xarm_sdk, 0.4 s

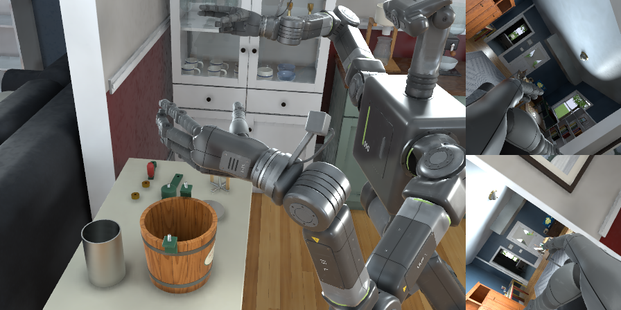R 458 -324 673, 89 45 11, 45 -89 1, 96, tips 15 -12 123, 23 106 124, 6 106 125, -10 40 66, -21 39 60. L 506 307 677, 25 -95 16, -96 -27 -11, 96, tips 15 12 123, 21 -106 124, 4 -106 125, -13 -107 122, -28 -104 102. Base. Camera 526 942 964, -9 -86 -50, -100 9 4
right.set_servo_cartesian([458.4, -323.7, 672.9, 5.5, -83.4, -158.6])
right.set_gripper_position(850)
right.move_thumb(15.1, -12.3, 123.0)
right.move_index(23.3, 105.5, 124.3)
right.move_middle(5.9, 106.3, 125.3)
right.move_ring(-9.8, 40.0, 66.4)
right.move_little(-21.1, 38.9, 59.8)
left.set_servo_cartesian([505.8, 306.7, 677.4, -33.0, -78.9, 138.1])
left.set_gripper_position(850)
left.move_thumb(15.0, 12.0, 123.1)
left.move_index(21.1, -105.6, 124.2)
left.move_middle(4.0, -106.2, 125.3)
left.move_ring(-12.6, -106.9, 121.5)
left.move_little(-28.2, -104.4, 102.2)
base.move(0.0, 0.0, 0.0)

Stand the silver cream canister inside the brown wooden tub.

right.set_servo_cartesian([456.5, -328.2, 672.6, 4.3, -83.2, -157.4])
right.move_thumb(14.9, -12.0, 123.1)
right.move_index(23.1, 105.6, 124.2)
right.move_ring(-9.7, 40.7, 66.7)
right.move_little(-20.8, 38.5, 59.8)
left.set_servo_cartesian([503.4, 301.9, 679.5, -34.1, -78.9, 139.2])
base.move(9.2, 18.5, 0.0)
